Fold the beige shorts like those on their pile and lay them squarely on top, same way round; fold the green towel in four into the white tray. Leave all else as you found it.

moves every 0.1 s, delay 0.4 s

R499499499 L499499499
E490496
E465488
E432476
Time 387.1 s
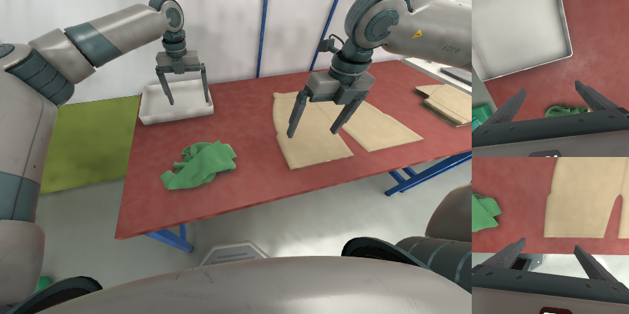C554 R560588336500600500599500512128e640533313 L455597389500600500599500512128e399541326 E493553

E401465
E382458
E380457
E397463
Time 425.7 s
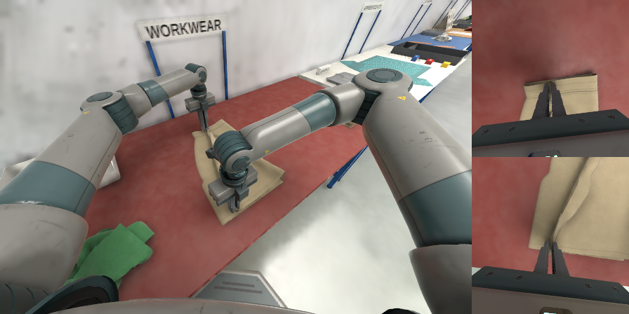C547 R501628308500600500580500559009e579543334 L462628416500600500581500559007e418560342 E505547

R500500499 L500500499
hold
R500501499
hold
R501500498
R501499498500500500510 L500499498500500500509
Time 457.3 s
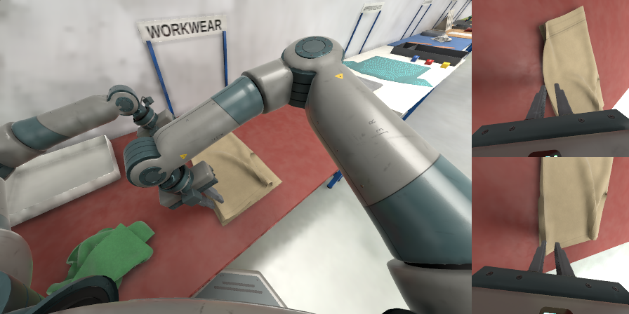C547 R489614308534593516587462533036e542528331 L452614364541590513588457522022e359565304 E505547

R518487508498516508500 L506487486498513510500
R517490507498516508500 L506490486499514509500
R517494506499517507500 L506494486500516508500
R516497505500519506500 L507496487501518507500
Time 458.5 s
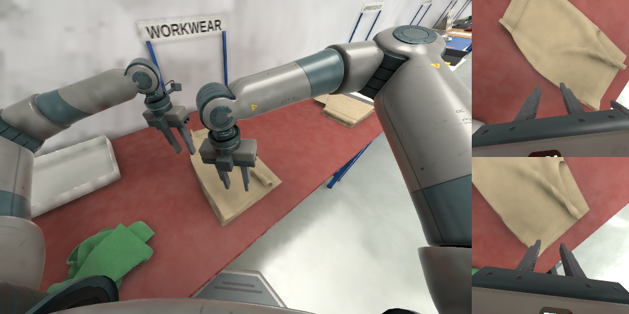C547 R505606316514599499595486472050e579525331 L457606352517599498593484466050e372558318 E505547

R518501502502522502500 L511501484503521503500
R518501501502522503500 L511501484503521503500
R518501501503522503500 L512501484503521503500
R518502501503521502500 L512501484503520503500
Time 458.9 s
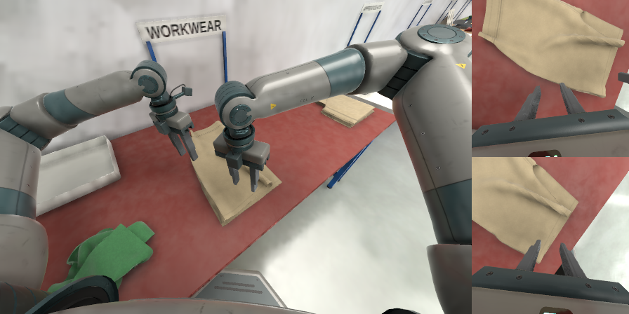C547 R511606317511599499584490447050e587525329 L460606347513599498581488443050e375558321 E505547

R517502500503520502500e522497491 L512502483503520503500
R517503500502520502500 L512503483503519502500
R517503500502520502500 L512503483502519502500
R516503499502519502500 L512503484502518502500
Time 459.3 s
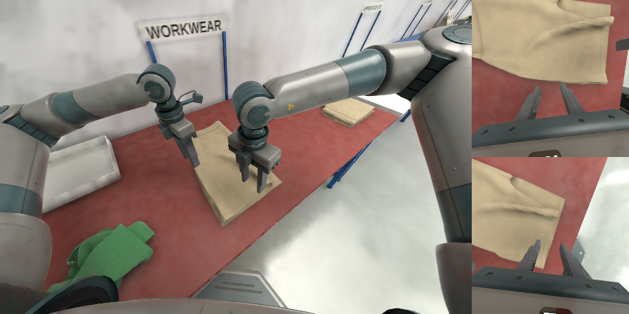C547 R517607318507600500567495426050e596525327 L464607341509600499564494423050e379558324 E505547

R516503499503519502500 L512503484502518503500e515498510
R516504499503518502500 L512504484503517502500
R516504498502517502500 L512503485503517502500
R515504498502516502500 L512503485502516502500
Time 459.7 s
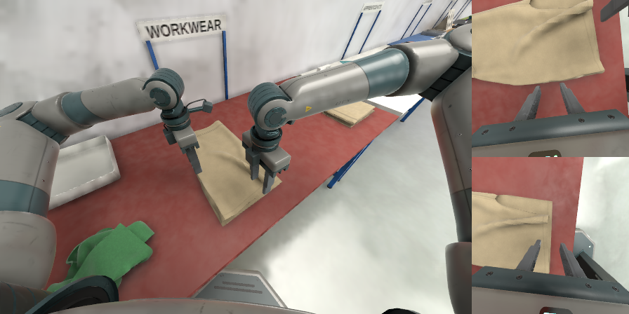C547 R523607318505600501547498412050e603524324 L468607336506600501544498410050e383558327 E505547

R514504498502516502500 L511504486502515502500
R513504499502515502500 L511504486502514502500
R512504498502514501500 L510505486502513502500
R512504498502513501500 L510504487502513502500
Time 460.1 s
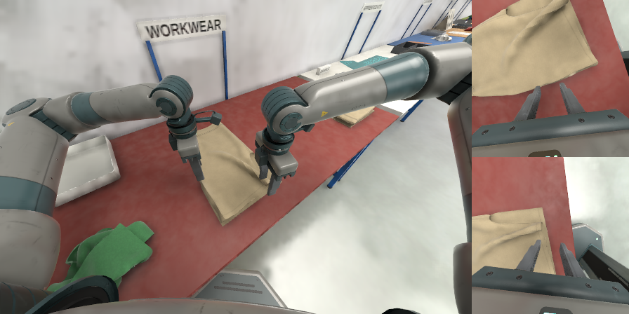C547 R528609318503600503526502404050e610525321 L472609331503600503524502403050e388558331 E505547

R511504498502512501500e512501494 L509504488502512502500
R510504498501511501500e511501494 L509503489501511501500
R509503498501510501500 L508503490501509501500e510495505
R506503498501508501500 L506503492501507501500e506493504
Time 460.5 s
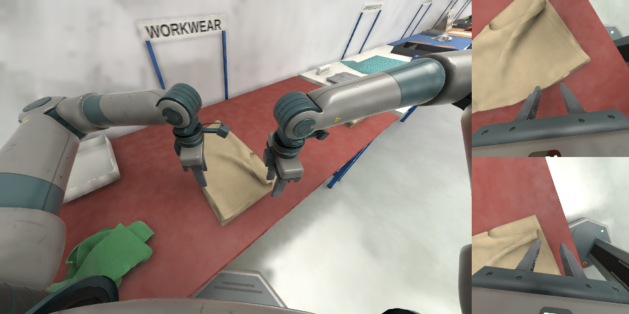C547 R533611318502600505508505400050e615526319 L476611326501600505507505400050e393558334 E505547

hold
hold
R501499499
hold
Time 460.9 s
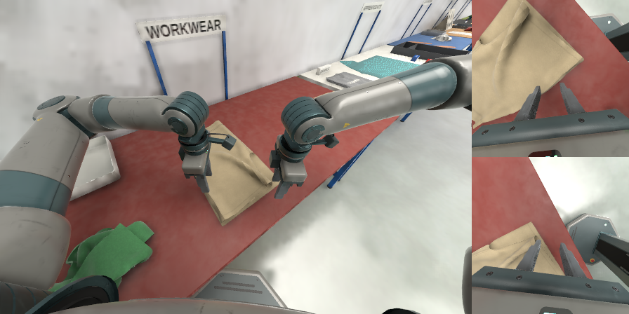C547 R536612318501600506495506400050e618526317 L479612323500600507494507400050e397557336 E505547

hold
R500499499 B500497503
B500490512
B500481525
